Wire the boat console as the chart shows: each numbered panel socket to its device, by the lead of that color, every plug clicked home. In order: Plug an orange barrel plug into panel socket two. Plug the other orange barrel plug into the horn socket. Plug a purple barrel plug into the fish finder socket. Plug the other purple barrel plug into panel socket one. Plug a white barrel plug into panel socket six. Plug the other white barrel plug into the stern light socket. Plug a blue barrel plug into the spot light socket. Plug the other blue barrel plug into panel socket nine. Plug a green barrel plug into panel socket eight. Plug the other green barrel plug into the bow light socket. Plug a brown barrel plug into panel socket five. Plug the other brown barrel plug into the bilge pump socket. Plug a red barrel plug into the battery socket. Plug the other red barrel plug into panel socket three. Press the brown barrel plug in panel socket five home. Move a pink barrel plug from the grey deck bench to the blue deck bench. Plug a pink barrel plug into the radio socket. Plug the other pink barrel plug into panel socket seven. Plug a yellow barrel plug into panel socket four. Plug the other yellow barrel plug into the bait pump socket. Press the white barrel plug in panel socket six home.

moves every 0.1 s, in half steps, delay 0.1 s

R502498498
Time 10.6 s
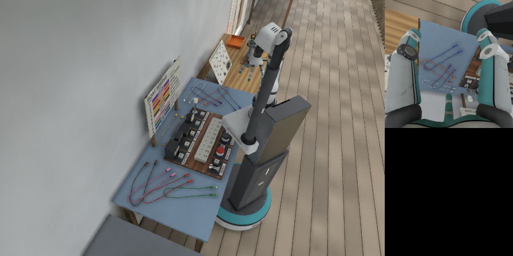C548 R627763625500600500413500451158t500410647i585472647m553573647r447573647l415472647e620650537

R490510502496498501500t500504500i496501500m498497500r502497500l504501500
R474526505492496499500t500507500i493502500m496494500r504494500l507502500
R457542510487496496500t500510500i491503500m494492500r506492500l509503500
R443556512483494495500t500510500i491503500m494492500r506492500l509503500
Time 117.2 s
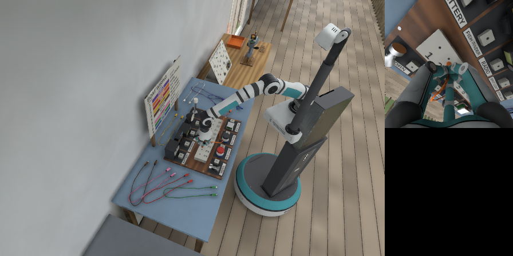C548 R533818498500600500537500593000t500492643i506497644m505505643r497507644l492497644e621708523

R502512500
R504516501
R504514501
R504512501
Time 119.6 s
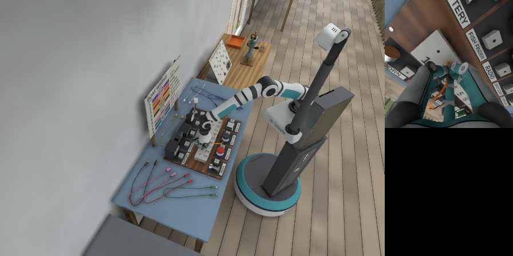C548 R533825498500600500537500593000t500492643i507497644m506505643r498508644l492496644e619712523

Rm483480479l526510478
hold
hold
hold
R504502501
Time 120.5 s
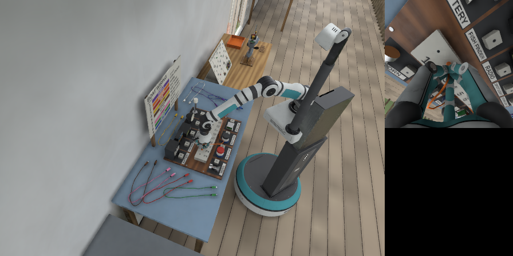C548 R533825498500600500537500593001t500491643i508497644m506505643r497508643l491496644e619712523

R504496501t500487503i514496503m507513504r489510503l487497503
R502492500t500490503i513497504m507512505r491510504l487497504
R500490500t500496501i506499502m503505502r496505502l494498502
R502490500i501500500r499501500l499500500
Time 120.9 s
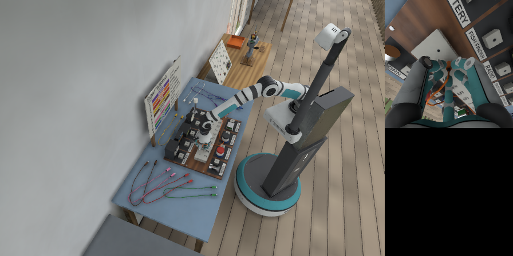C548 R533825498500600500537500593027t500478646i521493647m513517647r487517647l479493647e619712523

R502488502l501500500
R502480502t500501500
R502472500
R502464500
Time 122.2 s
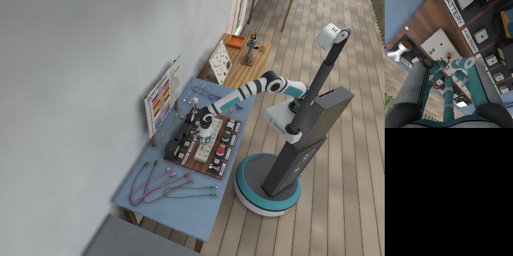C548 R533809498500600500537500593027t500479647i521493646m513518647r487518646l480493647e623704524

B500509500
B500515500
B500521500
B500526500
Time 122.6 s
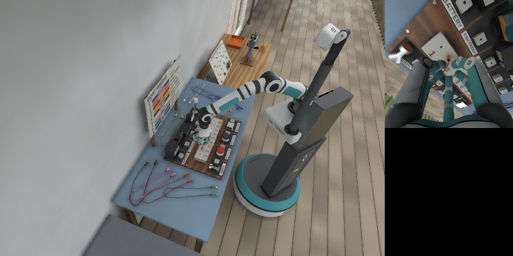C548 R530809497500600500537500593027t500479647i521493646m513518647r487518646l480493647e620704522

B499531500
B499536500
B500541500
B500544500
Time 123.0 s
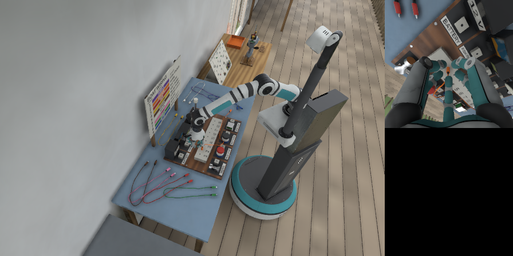C548 R518809490500600500537500593027t500479647i521493646m513518647r487518646l480493647e608704516

B499547499
B499549499
B500551500
B500552500
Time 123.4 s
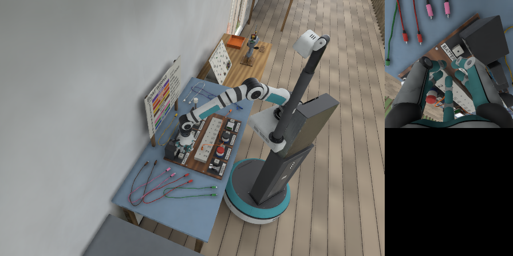C548 R498809478500600500537500593027t500479647i521493646m513518647r487518646l480493647e585704503

B499552500
B499551500
B499550500
B499548500
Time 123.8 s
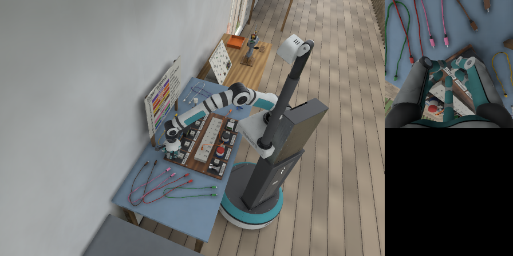C548 R478809467500600500537500593027t500479647i521493646m513518647r487518646l480493647e566704491

B500545500
B500542500
B499538500
B499534499
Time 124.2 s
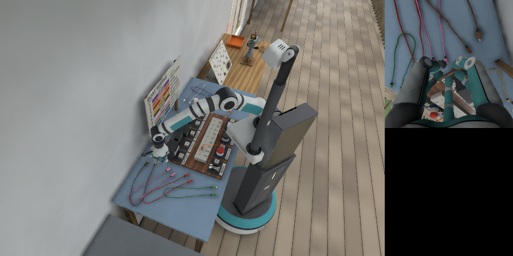C548 R463809459500600500537500593027t500479647i521493646m513518647r487518646l480493647e553704484

B500529499
B500523500
B500517500
B500512500
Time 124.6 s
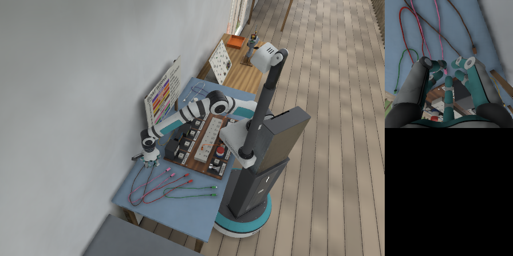C548 R450809452500600500537500593027t500479647i521493646m513518647r487518646l480493647e540703477

hold
hold
hold
hold
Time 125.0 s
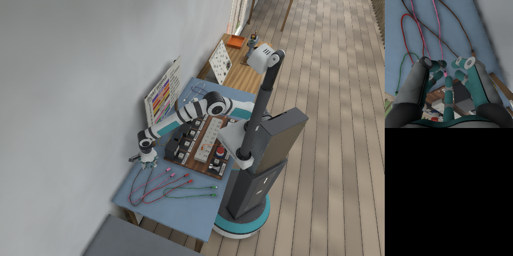C548 R449809451500600500537500593027t500479647i521493646m513518647r487518646l480493647e539703476

hold
R520500519498504498500
R542500543495508497500
R560502562493514495500
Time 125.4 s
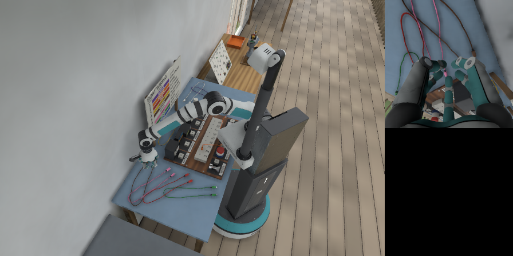C548 R450809452500600499538501592027t500479647i521493646m513518647r487518646l480493647e540702477

R570504571491518494500
R578506581491522496500
R584506590489526498500
R586506594490530502500
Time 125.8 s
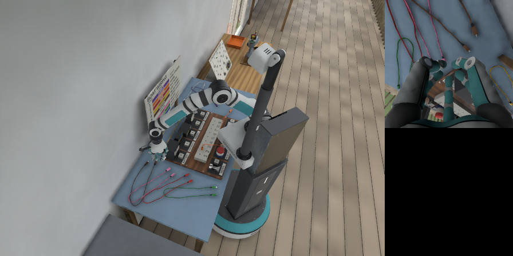C548 R465811467503600493550505586027t500479647i521493646m513518647r487518646l480493647e546690486

R585506596491532504500
R583508597491536506500
R581508597493540507500
R581506597496542509500
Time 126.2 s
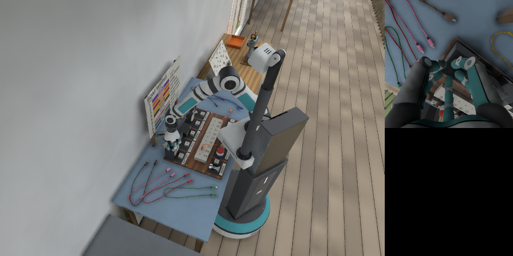C548 R483813489497599484570513570027t500479647i521493646m513518647r487518646l480493647e558679498

R579506599500542510500
R575508600502544512500
R573508600504546513500
R572508603510546512500
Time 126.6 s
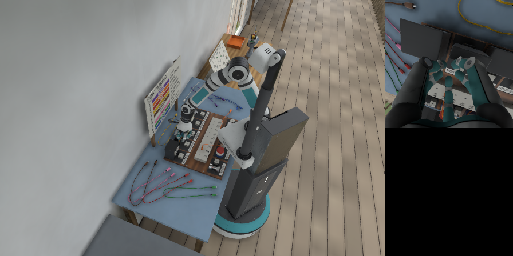C548 R501815514481597486589522540027t500479647i521493646m513517647r487518646l480493647e572670509

R570508603512548512500
R568508604514548512500
R568508604518546509500
R565508598517542505500
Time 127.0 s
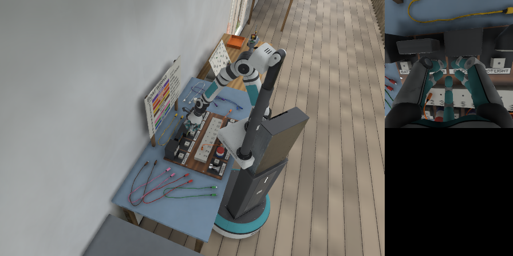C548 R514816534471596501595528512027t500479647i521493646m513517647r487518646l480493647e578668513

R557508589515536503500
R537508558513524504500
R524508532513514502500
R540510550516522499500
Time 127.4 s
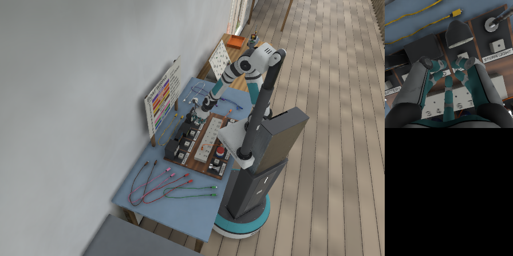C548 R525817554470593520594532489027t500479647i521493646m513517647r487518646l480493647e582667517

R562510582520536498500
R578510593522540496500
R586510590521540494500
R592508581521538490500
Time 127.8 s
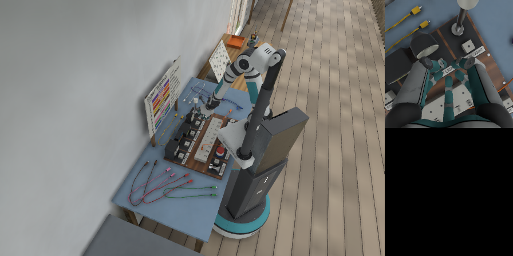C548 R539819571479590539589534470027t500479647i521493646m513517647r487517646l480493647e582669524

R598508571520538488500
R605508560520538486500
R610510547518536485500
R610512535513534481500
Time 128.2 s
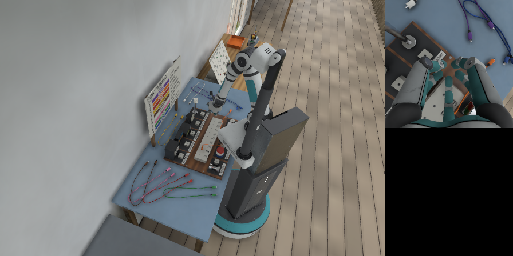C548 R562821587501584554581532450027t500479647i521493646m513517647r487517646l480493647e583672531

R606518525509532480500
R592528516505526483500
R573538509503520483500
R544544506499512486500
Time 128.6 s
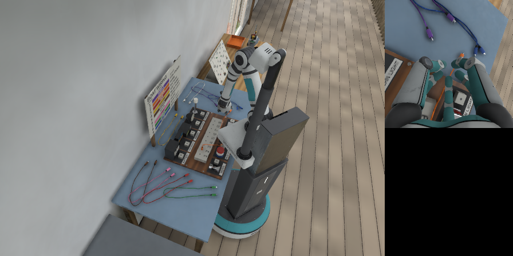C548 R582825592521580556573525436027t500479647i521493646m513517647r487518646l480493647e582676539

R519544505496506491500
R506528501
hold
hold
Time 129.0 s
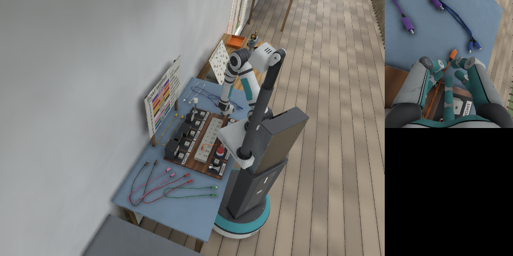C548 R589834593531579553570519431027t500479647i521493646m513517647r487518646l480493647e578684547

hold
R502500500
hold
R508500509
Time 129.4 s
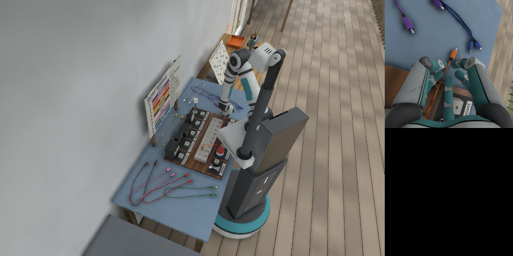C548 R589834593531579554570519432027t500479647i521493646m513517647r487518646l480493647e578684547

R519504527
R525510534500498500500
R523510528
R518510521
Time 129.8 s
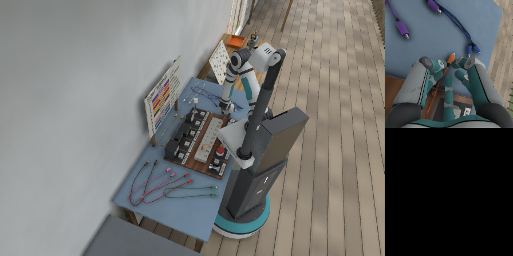C548 R591835597530579554571519432027t500479647i521493646m513517647r487518646l480493647e580685551

R516510519
R513512516
R508516509
R503514506t500503500i497501500m498497500r502498500l503501500
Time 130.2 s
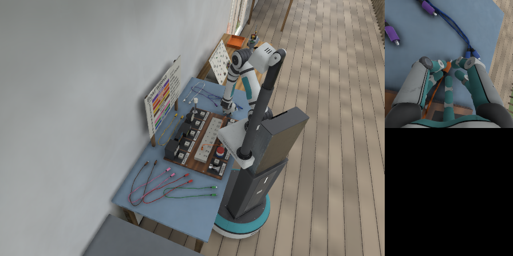C548 R595838602530579554571519432027t500479647i521493646m513517647r487518646l480493647e583688555

R502510502t500507500i494502500m496494500r504495500l507502500
R504506497t500505500i491503500m497496500r506493500l505502500
R502502498t500505500i495501500m497495500r503496500l505502500
Rt500505500i495501500m497495500r498501500l500501500
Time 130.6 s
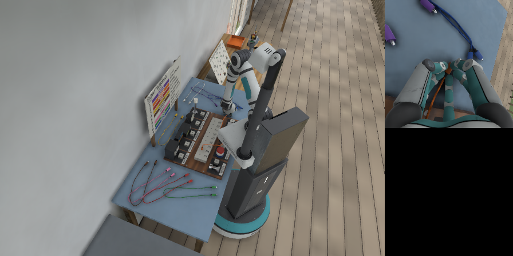C548 R595841603530579554571519432017t500484647i516495647m510514647r491514647l484494647e582690557

Rt500502499i497501498m497496498r501496498l504503498
R502500498t500504497i493502495m495494495r504492495l508504495
Rt500503497
R500498498t500501499i498501499m499498499r502495498l505503498
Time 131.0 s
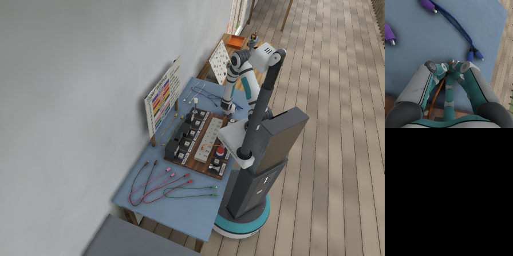C548 R595841602530579554571519432009t500488646i511496645m507509646r492513646l487494646e582691557

R500498498t500503499i495502498m497495497r503493497l507505496
hold
hold
Rt500503498r503493496
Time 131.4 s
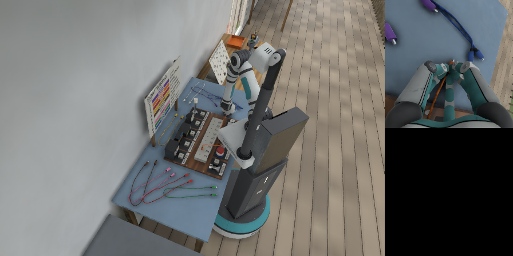C548 R595841602530579554571519432007t500489645i510497645m506509645r494512646l489494646e582691557

Rt500502499i497501498m498497498r501495498l504504498
hold
hold
hold
hold
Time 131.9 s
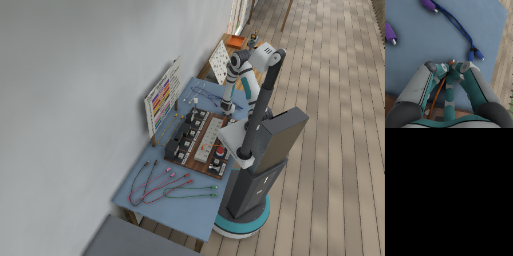C548 R595841602530579554571519432008t500489645i511497645m506509645r494512646l489494646e582691557

R502500498
hold
R502500498
hold
hold
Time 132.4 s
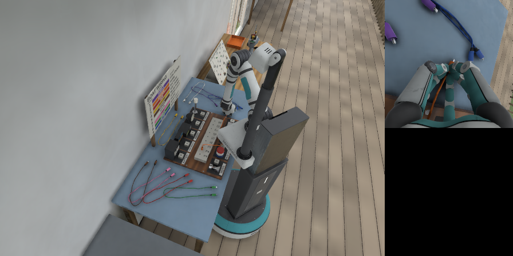C548 R594841602530579554571519432008t500489645i511497645m506509645r494512646l489494646e581691557

R502496498
R502492500
R502488500
R502482500497502505500
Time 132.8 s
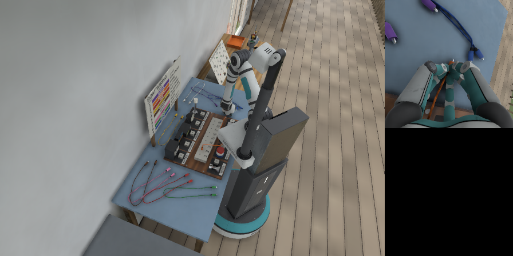C548 R594840602530579554571519432008t500489645i511497645m506509645r494512646l489494646e582690556

R502476500486504523500
R502470500473504542500r501494497
R504470499464502549500i496501498m498496498l505504497
R502474500462500548500t500503498i495502497m497496497r502493496l506505496
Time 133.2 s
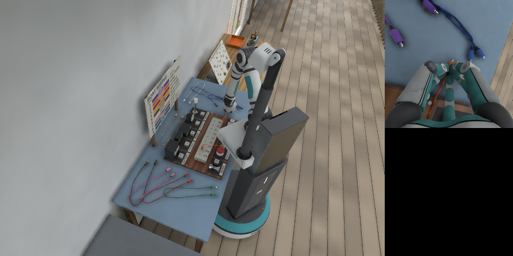C548 R594835602514590541565523428007t500489645i511497645m506509645r494512646l489494646e596679551

R500482500461496542500i494502497m497495497r503492496l507505496
R502486498460492536500
R502490500457488530500
R500494502452482529500
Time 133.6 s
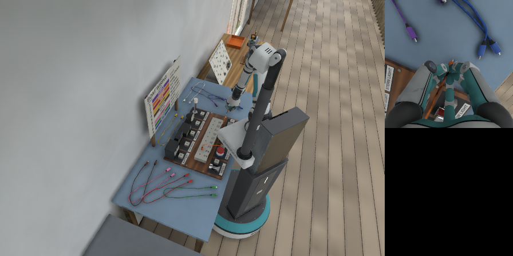C548 R593832601488598517561521424007t500489645i510497645m506509645r495512646l489494646e606677550

R499498504450476525500
R499502506449470520500
R495506507450466513500
R494508509450464505500
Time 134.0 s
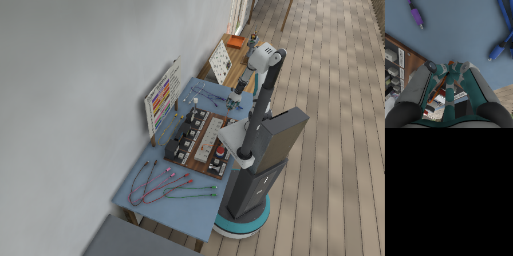C548 R592832601471592472574503433007t500489645i510497645m506509645r495511646l489493646e611691565

R492510510451462499500
R488514510452460495500
R489512508466472494500
R496504501485488497500
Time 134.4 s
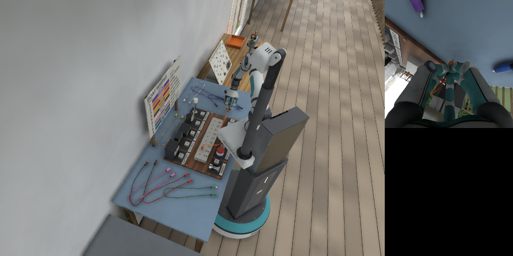C548 R590834602486575436589481459007t500489645i510497645m506509645r495511646l489493646e605711577

Rt500503499i496501498m498496498r501494497l505505496
Rt500502500i497501499m499497499r500495498l504504497
hold
Rt500502499m498497498
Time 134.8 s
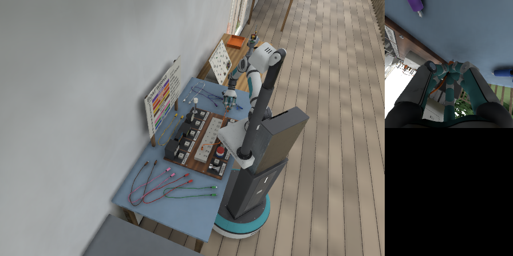C548 R590834602489573433590479462007t500489645i510497645m506509645r495512646l489493646e604712578

R500500500i496501498m498496498r501494498
R498500500
Rl505505497
R500498498r501494497
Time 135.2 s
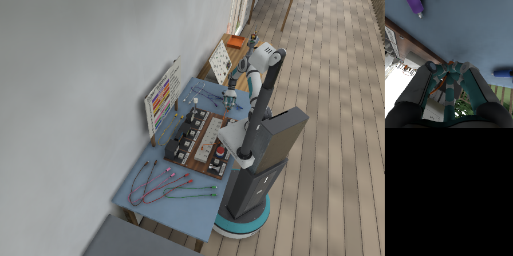C548 R590835602488573433590479462007t500489646i510497645m506509646r495512646l489493646e604712578

hold
hold
R501502494512500498500
R501508492522500496500m498497498l504504497
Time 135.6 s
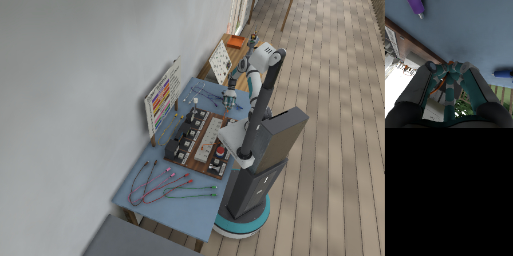C548 R590835602488573433590479462007t500489646i510497645m506509646r495512646l489493646e604712578

R499508496522500496500
R501508504518500497500
R503504508526500495500
R503500504535500494500t500503499m498496498l506505497
